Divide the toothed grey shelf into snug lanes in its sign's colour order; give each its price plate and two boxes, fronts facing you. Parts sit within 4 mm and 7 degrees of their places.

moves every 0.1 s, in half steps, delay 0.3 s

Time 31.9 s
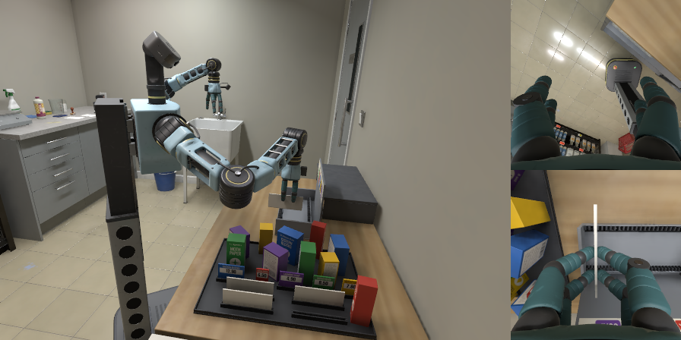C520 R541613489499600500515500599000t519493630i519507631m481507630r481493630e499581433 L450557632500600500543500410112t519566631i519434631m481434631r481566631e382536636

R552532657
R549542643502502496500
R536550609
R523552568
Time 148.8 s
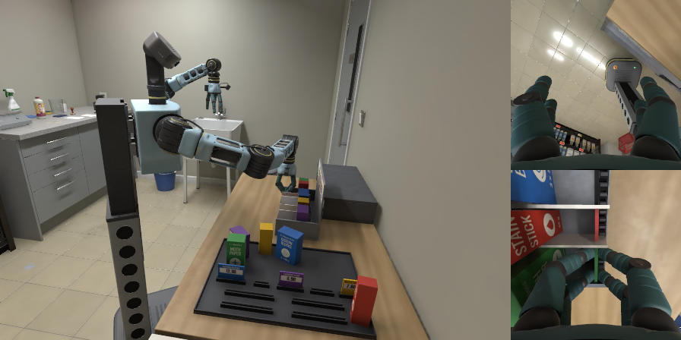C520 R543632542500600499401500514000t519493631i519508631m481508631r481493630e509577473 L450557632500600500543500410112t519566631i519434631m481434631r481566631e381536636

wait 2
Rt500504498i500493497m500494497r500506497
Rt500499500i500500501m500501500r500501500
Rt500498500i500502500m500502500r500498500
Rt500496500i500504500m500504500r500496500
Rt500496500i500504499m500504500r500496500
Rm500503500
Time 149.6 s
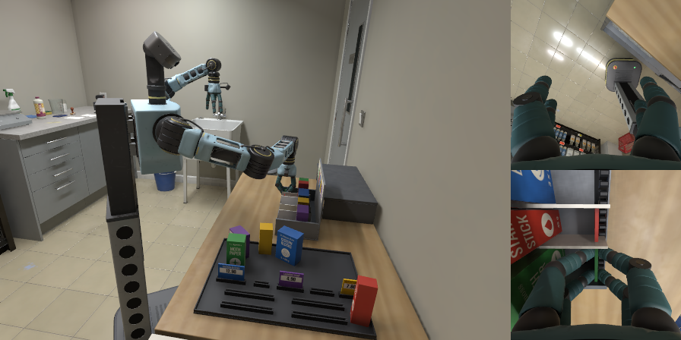C520 R543633542500600499401500514002t519492631i519510631m481509631r481492631e509577474 L450557632500600500543500410112t519566631i519434631m481434631r481566631e381536636

Rt500497500i500501500r500498500
R498498497
R498490497r500499500
R498474497
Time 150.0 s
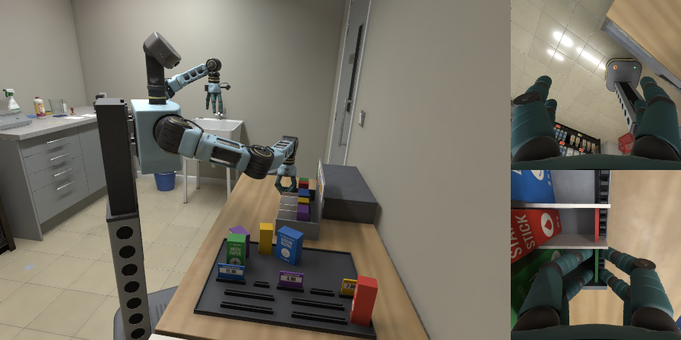C520 R543633542500600499401500514009t519488631i519513631m481513631r481488631e509577474 L450557632500600500543500410112t519566631i519434631m481434631r481566631e381536636

R498446497
R499412494
R499390478498496501500
R496382454496488500500
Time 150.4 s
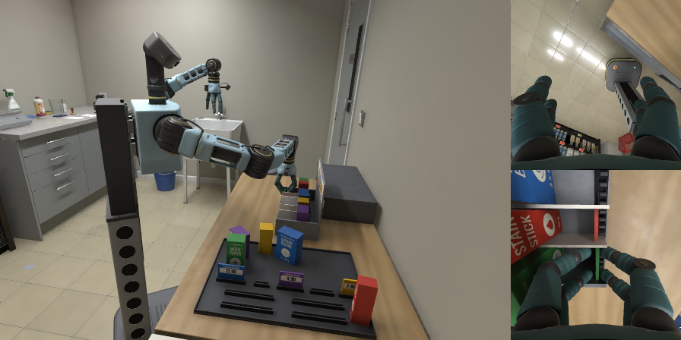C520 R543630542500600499401500514010t519487631i519513631m481513631r481487631e509576473 L450557632500600500543500410112t519566631i519434631m481434631r481566631e381536636

R496402414491478501500
R494434374487468501500e508460407
R493466345482462501500t500488500i500512500m500513500r500487500e498470381
R491486327479458500500t500483500i500517500m500517500r500482500
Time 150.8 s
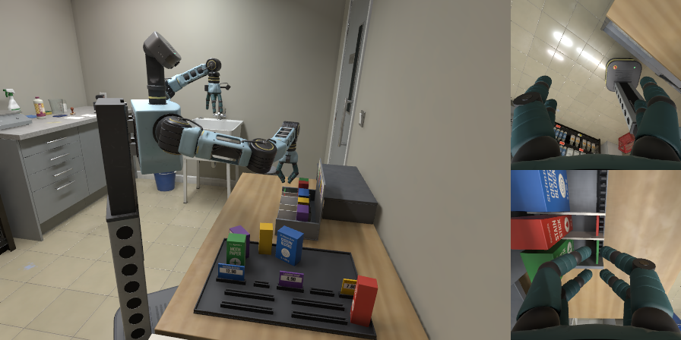C520 R543613537501600498400501510010t519487631i519513631m481513631r481487631e511569468 L450557633500600500543500410112t519566631i519434631m481434631r481566631e381536636

R487498320479456500500i500516500m500516500
R487500320479454500500r500491500
R489502319478454499500m500504500
R492502319477454497500
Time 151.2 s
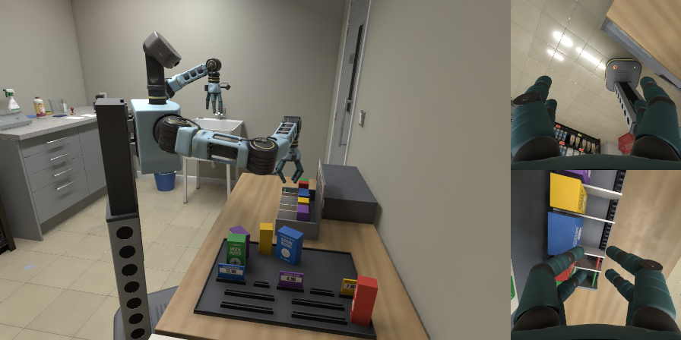C520 R542608511503599489401502488038t519472631i519526631m481527631r481473631e510565448 L450557632500600500543500410112t519566631i519434631m481434631r481566631e381536636

R499502320479454496500
R506502320480454493500
R516502321480454493500
R523502322481454490500
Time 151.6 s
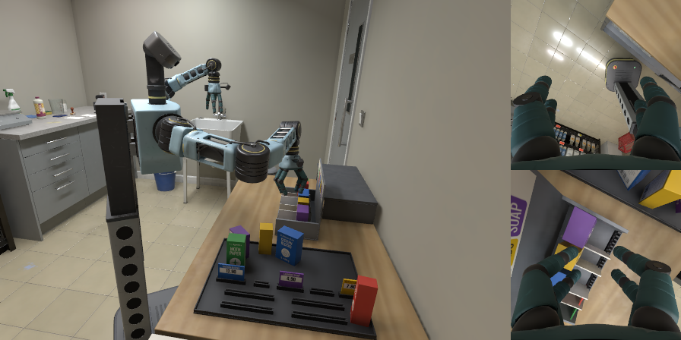C520 R542609483509598480407501464045t519470631i519530631m481530631r481470631e501563427 L450557632500600500543500410112t519566631i519434631m481434631r481566631e381536636

R534502325481454490500
R544502329482456489500
R552500331483456487500
R557500332485456486500
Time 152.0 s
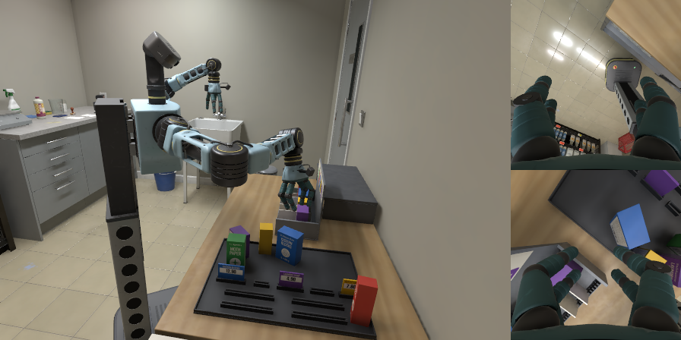C520 R546609455519595474419501441045t519470631i519531631m481530631r481470631e486559410 L450557632500600500543500410112t519566631i519434631m481434631r481566631e382536636

R562500332485454483500
R564500333487454482500e439486471
R565500334487454482500
R565500334489456481500
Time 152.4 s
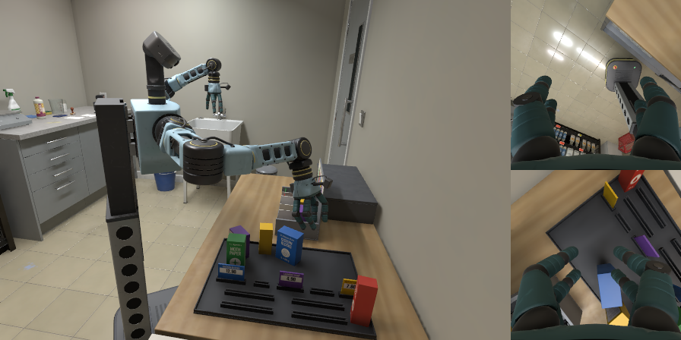C520 R555610429532591473435500424045t519470631i519531631m481530631r481470631e473554402 L450557632500600500543500410112t519566631i519434631m481434631r481566631e382536636

R563500338491456480500
R560498345491458480500
R550498364492464482500
R537496397494474485500
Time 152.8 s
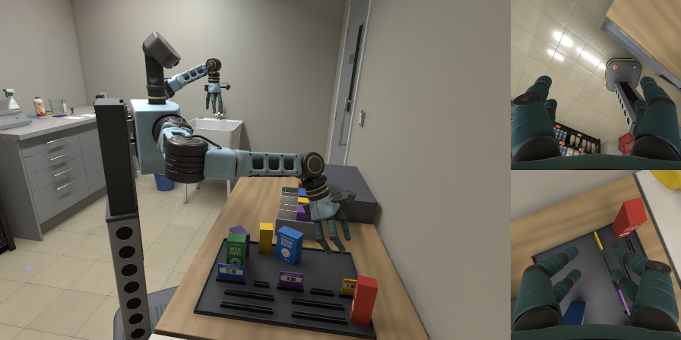C520 R566610404546586478456500410045t519470631i519531631m481530631r481470631e467553400 L450557632500600500543500410112t519566631i519434631m481434631r481566631e382536636

R524498435497484490500
R513498467
hold
hold
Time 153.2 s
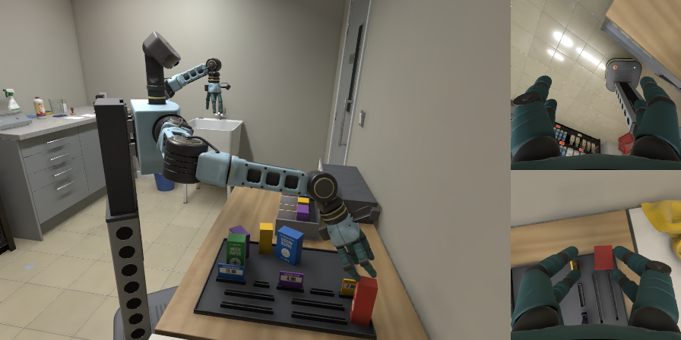C520 R574610385555582484472500404045t519470631i519531631m481530631r481470631e468553400 L450557632500600500543500410112t519566631i519434631m481434631r481566631e382536636

R498498501499500498500
R498498501
hold
R498500501
R497510502
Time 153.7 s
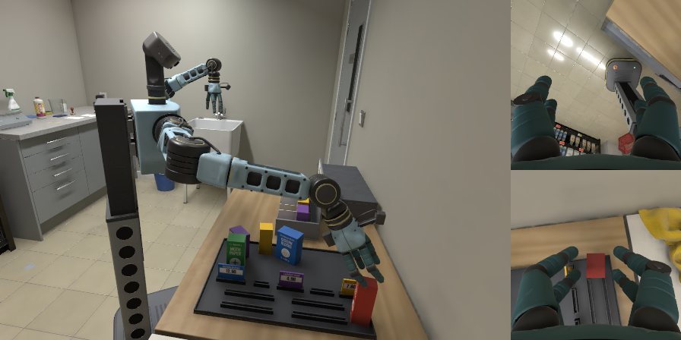C520 R575610384556581484474500404045t519470631i519531631m481530631r481470631e468554400 L450557632500600500543500410112t519566631i519434631m481434631r481566631e382536636

R497526502500502500500
R497546502
R496560500
R497562499
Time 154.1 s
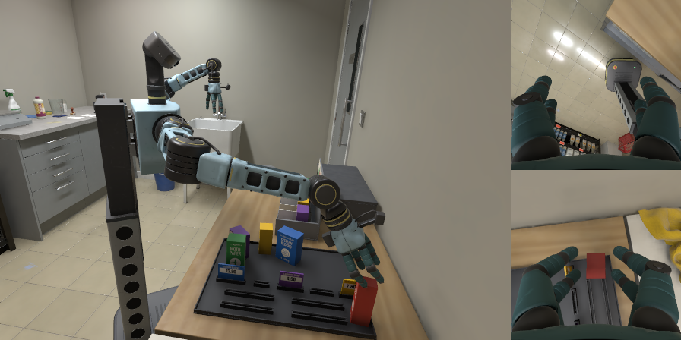C520 R575611384557581484473500404045t519470631i519531631m481530631r481470631e468554400 L450557632500600500543500410112t519566631i519434631m481434631r481566631e382536636

R497552499t500506500i500494500m500494500r500506500
R498534501t500501500i500498500m500498500r500502500
R497518502t500505499i500492499m500492499r500508499
Rt500505500i500495500m500495500r500505500
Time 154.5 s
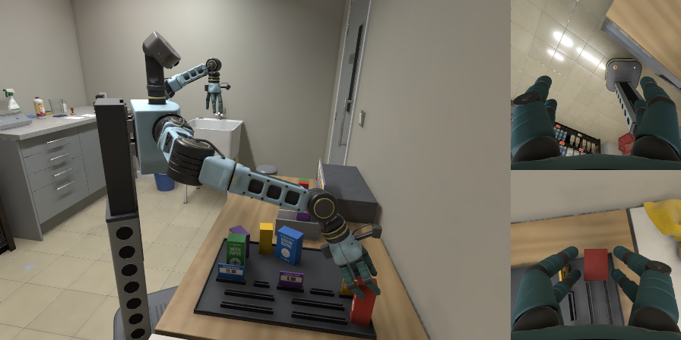C520 R575621384556581484473500404043t519471631i519530631m481530631r481471631e470555401 L450557632500600500543500410112t519566631i519434631m481434631r481566631e382536636

Rt500505500m500495500r500505500
Rt500504500i500496500m500496500r500504500
Rt500500501i500499500m500499500r500501500
Rt500503499i500495498m500494498r500506498
